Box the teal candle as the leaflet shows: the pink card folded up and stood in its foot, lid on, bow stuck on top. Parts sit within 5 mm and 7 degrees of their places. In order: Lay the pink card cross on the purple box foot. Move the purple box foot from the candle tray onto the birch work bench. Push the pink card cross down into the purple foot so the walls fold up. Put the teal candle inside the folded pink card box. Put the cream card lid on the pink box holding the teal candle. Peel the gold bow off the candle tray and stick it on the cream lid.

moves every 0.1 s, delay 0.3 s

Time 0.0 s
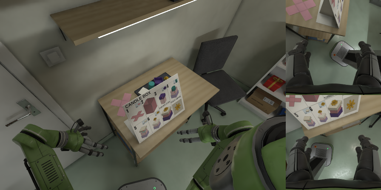C553 R561661313475589539593510535126t518426647i518574647m482574647r482426647e530640238 L443661304549583525570480431126t518574647i518426647m482426647r482574647e452634227

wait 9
L500500499501502500500t500499500i500501500m500501500r500499500
L500500499505509503500t500494500i500506500m500506500r500494500
L500500500511519506500t500488500i500512500m500512500r500488500
L500499500518530509500t500489500i500512500m500512500r500488500
L500499500523538512500t500491500i500511500m500511500r500489500
L500500499526543513500t500494500i500511500m500511500r500489500
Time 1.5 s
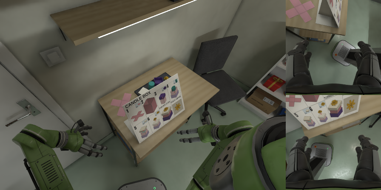C553 R561661313475589539593510535126t518426647i518574647m482574647r482426647e530640238 L443661304549583525564485425124t518570647i518430647m482430647r482570647e452634227

L501500499527546514500t500495500i500511500m500511500r500489500e500498500
L500499499528548515500t500495500i500511500m500511500r500489500e500501501
L500499500528548515500t500493499i500511497m500511497r500489497
L500500500528548515500t500492500i500511493m500511493r500489493e500499500
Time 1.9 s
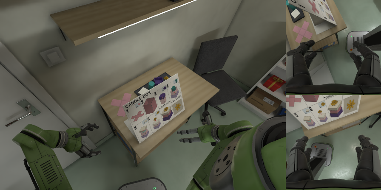C553 R561661313475589539593510535126t518426647i518574647m482574647r482426647e530640238 L443661304549583526523516404100t518559647i518443647m482443647r482557647e452632227

L500500500528548515500t500491500i500511489m500511489r500489489e500500500
L500500499528548515500t500491497i500505493m500505493r500495493e500501500
L500500499500500500500t500491494i500503495m500503495r500497495e500500500
Lt500492490
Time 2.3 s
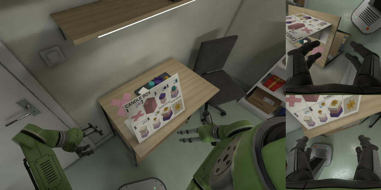C553 R560661313475589539593510535126t518426647i518574647m482574647r482426647e530640238 L443660304549583525447552433074t518549647i518460642m482460642r482540642e452632227

Lt500495493
Lt500496497i500501500m500501500r500499500
Lt500499503i500504499m500504499r500496499
Lt500499503i500505499m500505499r500495499
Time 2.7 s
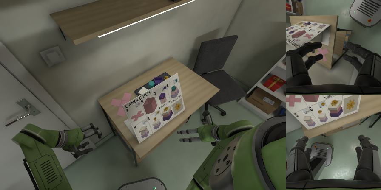C553 R560661313475589539593510535126t518426647i518574647m482574647r482426647e530640238 L443660304549583525440553440057t518538639i518464636m482464636r482536636e452632227

L503501505501501505500t500501499i500499500m500499500r500501500
L506504512502502513500t500499495
L510507522503503518500
L514511531504503519500
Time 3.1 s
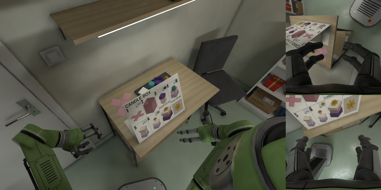C553 R561661313475589539593510535126t518426647i518574647m482574647r482426647e530640238 L443660304549584525440553440052t518536640i518468635m482468635r482532635e452632227

L515511533504503519500
L513508527504503520500
L509505516505511518500
L504502506506523514500
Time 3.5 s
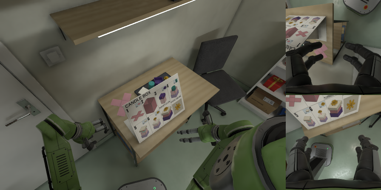C553 R560661314475589539593510535126t518426647i518574647m482574647r482426647e530640238 L447664314528592527426539445054t518535635i518465635m482465635r482535635e449635228

L501500500506535512500
L499499499506542513500
L500499499507546514500
L500500499507547515500
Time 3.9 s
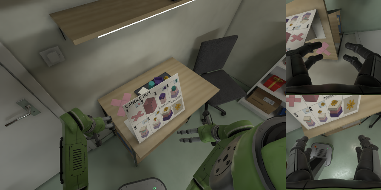C553 R560661313475589539593510535126t518426647i518574647m482574647r482426647e530640237 L449666320513595529412524460054t518535635i518465635m482465635r482535635e448636230

L500500499506547515500
L500500500506546515500
L500499500506547515500
L500500499507547515500
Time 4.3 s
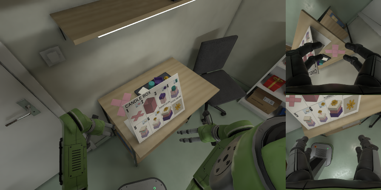C553 R561661313475589539593510535126t518426647i518574647m482574647r482426647e530640238 L449666320513595530405503531054t518535635i518465635m482465635r482535635e448634229

L500499499507547515500
L500499499506547515500e500493497
L500499499506547515500
L500500500506547515500
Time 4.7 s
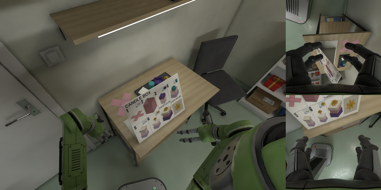C553 R560661313475589539593510535126t518426647i518574647m482574647r482426647e530640238 L449666320513595530439484577054t518535635i518465635m482465635r482535635e448633229

L500501499506542513500
L500499500505534510500
L500499499503521507500
L500500499501509503500
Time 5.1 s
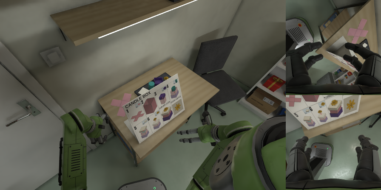C553 R561662313475589539593510535126t518426647i518574647m482574647r482426647e530640238 L449667320513595529512469594055t518535635i518465635m482465635r482535635e448631228

hold
hold
B500501499
B503506493
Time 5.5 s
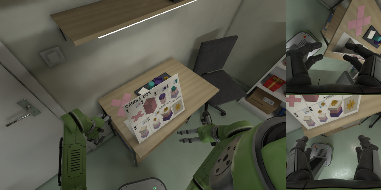C553 R560662313475589539593510535126t518426647i518574647m482574647r482426647e530640238 L449667320513595530538468586055t518535635i518465635m482465635r482535635e448630228

B509516483
L498500500 B516527471
B522537461
B528545452
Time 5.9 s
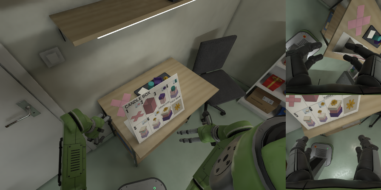C553 R560662314475589539593511535126t518426647i518574647m482574647r482426647e529640238 L449667320513595530538468587055t518535635i518465635m482465635r482535635e447630228

B532552445
B535556440
B536558437
B536557437
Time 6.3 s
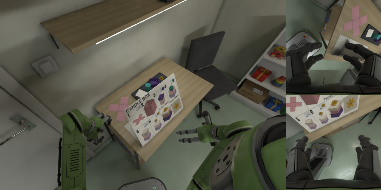C553 R559662314475588540593510535126t518426647i518574647m482574647r482426647e531640238 L448667320513595530538467587055t518535635i518465635m482465635r482535635e450630227

B535555439
B532551444
B527544452
B521536461
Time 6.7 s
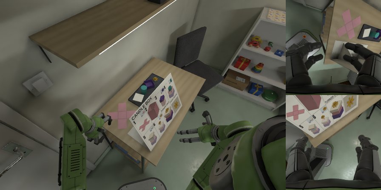C553 R561661314476589540593510535126t518426647i518574647m482574647r482426647e530640238 L449667320513595530538468587055t518535635i518465635m482465635r482535635e449630228

B515527471
B509516483
hold
hold
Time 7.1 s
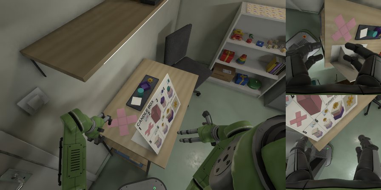C553 R562661313476589539593510535126t518426647i518574647m482574647r482426647e533640237 L450668320513595529538468587055t518535635i518465635m482465635r482535635e452630226

hold
hold
hold
hold
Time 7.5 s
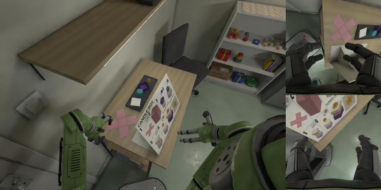C553 R561662313475589539593510535126t518426647i518574647m482574647r482426647e530640238 L450667320513595530538468587055t518535635i518465635m482465635r482535635e448630228

hold
hold
hold
hold
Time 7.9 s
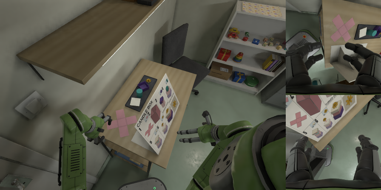C553 R561662313475589539593510535126t518426647i518574647m482574647r482426647e530640238 L449667320513595530538468587055t518535635i518465635m482465635r482535635e448630228

L504507502499504501500
L506516506498509503500
L509526510497513504500
L510531512496515504500
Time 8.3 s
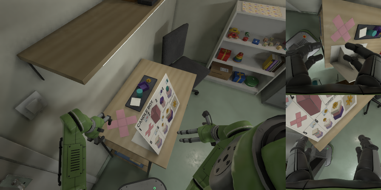C553 R560662314475589539593510535126t518426647i518574647m482574647r482426647e530640238 L449667320513595530538468587055t518535635i518465635m482465635r482535635e448630228

L511534513496517505500
L512535513496517505500
L513535513496517505500
L513534513496517505500
